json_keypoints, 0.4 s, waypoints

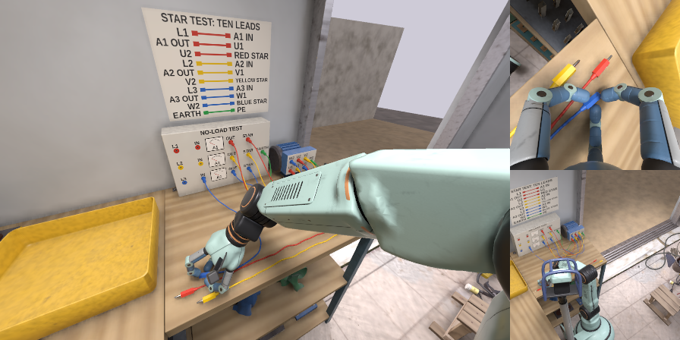R 368 198 859, 9 61 -79, 92 26 30, 19, tips 0 -17 132, 16 9 132, -15 9 132. Base. Head -24 30. Camera 99 173 1307, 79 -35 -51, -41 -91 0
{"arm": {"points": [357.1, 125.2, 953.3, 350.1, 192.9, 852.6, 386.1, 203.0, 864.5], "thumb": [0.0, -17.1, 131.5], "index": [15.6, 9.0, 132.3], "middle": [-14.9, 9.4, 132.2]}, "base": [0.0, 0.0, 0.000], "head": [-0.420, 0.532]}

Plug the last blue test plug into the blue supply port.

{"arm": {"points": [358.1, 125.4, 949.1, 355.1, 194.4, 849.7, 383.4, 202.4, 859.2], "thumb": [0.0, -13.0, 132.7], "index": [11.6, 7.0, 132.3], "middle": [-11.8, 6.6, 132.2]}, "base": [0.1, 0.0, 0.000], "head": [-0.419, 0.532]}
